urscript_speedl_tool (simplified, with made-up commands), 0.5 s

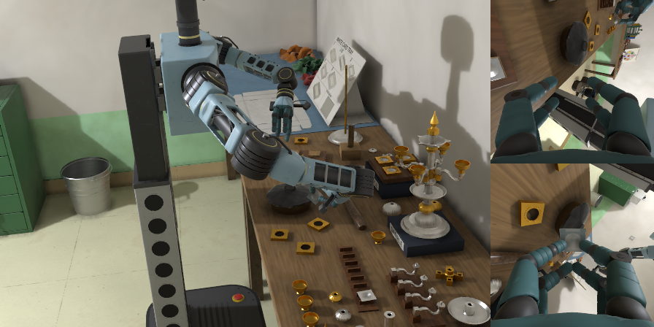R 166 834 1473, -35 51 79, -68 -72 16, 17, tips 19 -16 130, 19 18 130, -19 7 127, -19 -6 127. L 70 809 1832, -17 59 -79, -11 -80 -58, 42, tips 18 29 131, 19 -29 131, -19 -29 131, -19 29 131. Base. Camera 967, -3 45 89, 100 6 0

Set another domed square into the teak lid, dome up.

right: speedl(in_tool([-0.039, 0.084, 0.119, -0.66, -0.48, 1.10]), a=5)
right: rq_move(250)
right: set_thumb([0.000, 0.000, 0.000])
right: set_index([0.000, 0.000, 0.000])
right: set_middle([0.000, 0.000, 0.000])
right: set_ring([0.000, 0.002, -0.001])
left: speedl(in_tool([-0.006, 0.116, 0.041, -0.96, -0.02, 0.01]), a=5)
left: rq_move(160)
left: set_thumb([0.000, 0.000, 0.000])
left: set_index([0.000, 0.000, 0.000])
left: set_middle([0.000, 0.000, 0.000])
left: set_ring([0.000, 0.000, 0.000])
set_base([0.000, 0.000, 0.000])
